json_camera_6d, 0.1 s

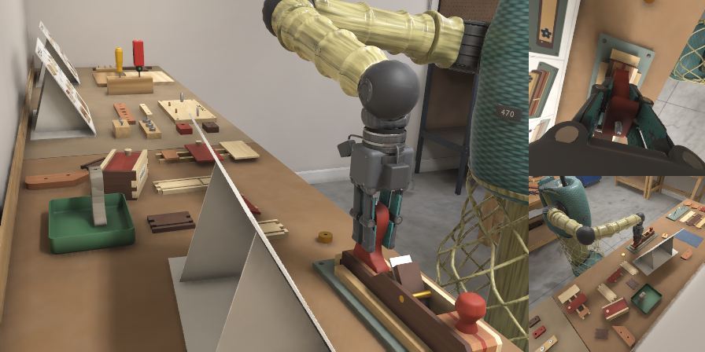R 175 93 847, -3 94 33, 93 -10 35, 24. Base. Camera 1324, 3 -94 -34
{"arm": {"position": [0.175, 0.093, 0.847], "rotation": [-0.363, -0.321, 0.875, 0.931, -0.096, 0.351], "gripper": 0.024}, "base": [0.000, 0.000, 0.000]}

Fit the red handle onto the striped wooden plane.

{"arm": {"position": [0.175, 0.096, 0.847], "rotation": [-0.363, -0.324, 0.874, 0.931, -0.089, 0.353], "gripper": 0.056}, "base": [0.000, 0.000, 0.000]}
